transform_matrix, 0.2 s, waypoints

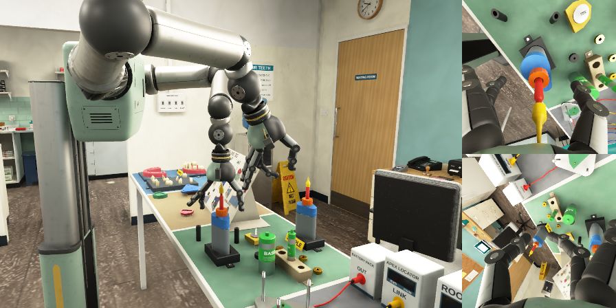R 522 -303 346, 46 18 -87, -89 13 -44, 27, tips 0 -23 145, 23 103 129, 0 22 147, -23 102 129. L 388 -84 180, 1 0 -100, 95 -30 1, 111, tips 0 65 145, 23 -101 130, 0 -64 147, -23 -100 132. Base. Camera 289 -1080 525, 13 98 -17, 99 -13 0
right matrix: -0.038 -0.888 0.459 0.522 -0.975 0.135 0.179 -0.303 -0.221 -0.440 -0.870 0.346; gripper: 0.027; thumb: 0.000 -0.023 0.145; index: 0.023 0.103 0.129; middle: 0.000 0.022 0.147; ring: -0.023 0.102 0.129
left matrix: 0.297 0.955 0.008 0.388 0.955 -0.297 0.001 -0.084 0.003 0.007 -1.000 0.180; gripper: 0.111; thumb: 0.000 0.065 0.145; index: 0.023 -0.101 0.130; middle: 0.000 -0.064 0.147; ring: -0.023 -0.100 0.132
base: 0.000 0.000 0.000

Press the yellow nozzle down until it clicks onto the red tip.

right matrix: -0.038 -0.888 0.459 0.522 -0.975 0.134 0.179 -0.303 -0.220 -0.440 -0.870 0.346; index: 0.023 0.102 0.129
left matrix: 0.297 0.955 0.007 0.388 0.955 -0.297 0.000 -0.084 0.003 0.007 -1.000 0.178; gripper: 0.112; thumb: 0.000 0.066 0.145; index: 0.023 -0.104 0.128; ring: -0.023 -0.104 0.128
